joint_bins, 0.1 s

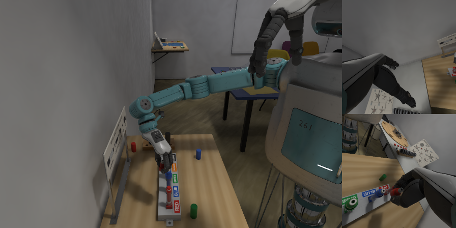R joints 77 42 -70 58 111 -83 -83, 541 -281 972, 0 0 -100, -6 100 0, 18, tips 16 28 124, 24 61 126, 6 60 125. L joints 123 7 -60 75 72 -115 61, 472 27 1383, 0 0 -100, -100 0 0, 96, tips 15 12 123, 21 -106 124, 4 -106 125. Torso joints 350. Base. Camera 834 252 1465, -48 -77 -43, -85 53 -1

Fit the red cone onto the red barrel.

132 116 121 116 131 124 116 8 128 128 128 128 128 128 128 128 128 129 128 128 127 128 128 128 255 128 128 128 128 128 128 128 128 128 127 128 128 128
